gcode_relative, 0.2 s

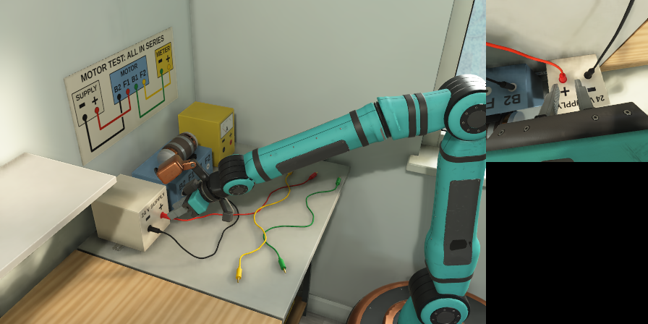R 787 175 90, 77 9 -63, -12 99 0, 30. Camera 270 1042 854, 29 -80 -52, -94 -34 0

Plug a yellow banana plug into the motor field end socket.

G91 G1 X-9.8 Y2.8 Z2.7 A-0.1 B0.2 C5.3 S30.0
